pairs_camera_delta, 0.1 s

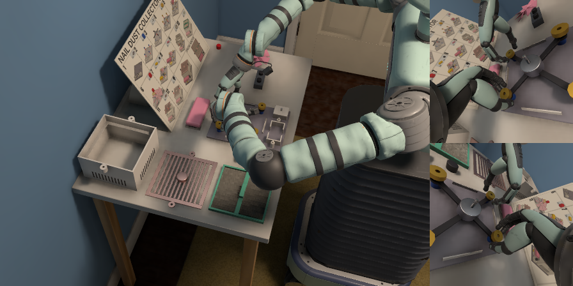R 46 -144 1544, 0 61 79, -85 42 -32, 29, tips 12 19 105, 21 61 105, 5 60 105. L 15 -60 1479, 0 63 78, 39 72 -58, 28, tips 13 -19 105, 19 -60 106, 5 -58 105. Base. Camera 1166, 1 -62 -78

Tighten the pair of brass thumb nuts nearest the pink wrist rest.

R: position x=-1 y=-1 z=+0 rotation rx=-0.3 ry=-13.8 rz=-17.7 grip=+1 thumb thumb_x=+0 thumb_y=-1 thumb_z=+0 index index_x=-1 index_y=+0 index_z=+0 middle middle_x=+0 middle_y=+1 middle_z=+0 | L: position x=-1 y=-1 z=+0 rotation rx=+0.4 ry=-14.9 rz=-18.2 grip=+1 thumb thumb_x=+0 thumb_y=+0 thumb_z=+0 index index_x=+0 index_y=-1 index_z=+0 middle middle_x=+0 middle_y=-1 middle_z=+0 | base forward=+0 left=+0 turn_left=+0.0
